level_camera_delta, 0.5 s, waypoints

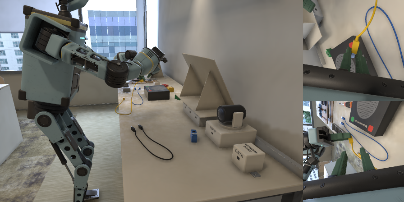R -30 211 1217, -27 62 74, 54 73 -42, 32. L -65 274 1330, 41 80 -44, -68 59 43, 12. Base. Camera 417, 0 31 95, 100 1 0

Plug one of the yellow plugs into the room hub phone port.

R486533539500500500500 L521499494496517485488 B500500500
